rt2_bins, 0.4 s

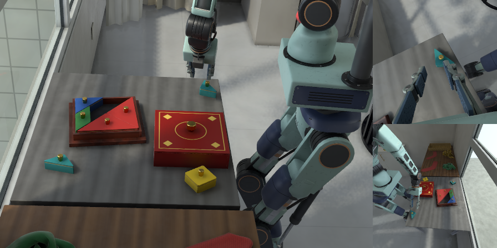R 332 -127 104, -6 -58 -82, -99 11 0, 42. Camera 366 1418 943, 0 -83 -56, -100 -5 7

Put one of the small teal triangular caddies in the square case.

0 112 117 126 128 128 118 178
